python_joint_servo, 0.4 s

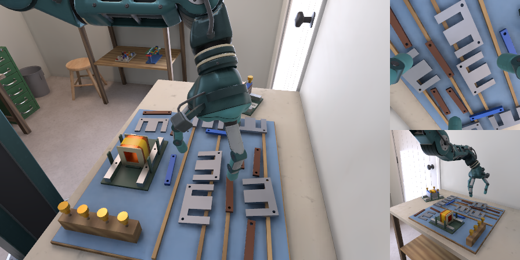R joints -8 39 49 -36 -71 -113, 617 14 155, -1 0 -100, -61 80 1, 106, tips 0 -62 152, 53 31 153, -53 31 153. Torso joints 837. Base. Camera 665 -288 455, -21 74 -64, 97 25 -3
arm.servo_j([-0.141, 0.681, 0.861, -0.634, -1.240, -1.967])
arm.gripper.move(0.106)
arm.move_thumb(0.000, -0.062, 0.152)
arm.move_index(0.053, 0.031, 0.153)
arm.move_middle(-0.053, 0.031, 0.153)
torso.move(0.837)
base.move(0.000, 0.000, 0.000)

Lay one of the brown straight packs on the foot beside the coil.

arm.servo_j([-0.141, 0.687, 0.841, -0.638, -1.228, -1.958])
arm.gripper.move(0.107)
arm.move_thumb(0.000, -0.062, 0.153)
arm.move_index(0.054, 0.031, 0.153)
arm.move_middle(-0.054, 0.031, 0.153)
torso.move(0.805)
